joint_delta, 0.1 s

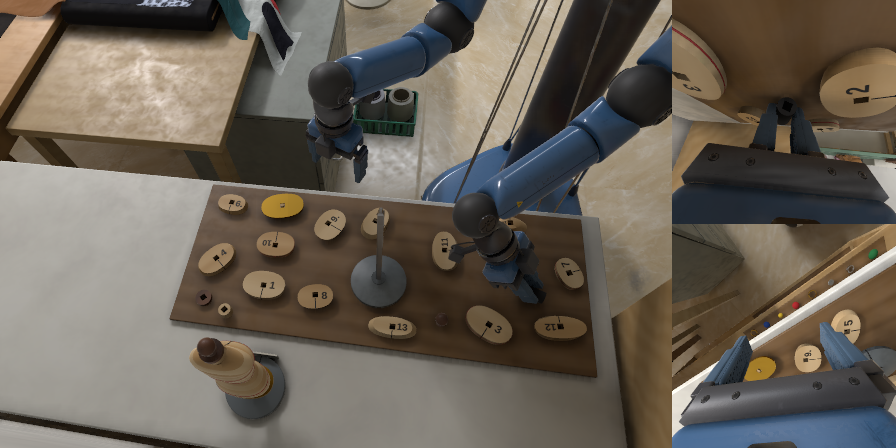R joints 15 17 92 0 -110 -15, 520 -331 93, 0 0 -100, 0 100 0, 94. L joints -27 34 45 -34 -100 121, 548 111 30, -4 64 -77, -100 -6 0, 22. Torso joints 734. Base. Camera 982 17 891, -37 -30 -88, -53 84 -6

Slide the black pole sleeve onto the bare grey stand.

R490506483464524414482 L500486563498462474490 B500500500
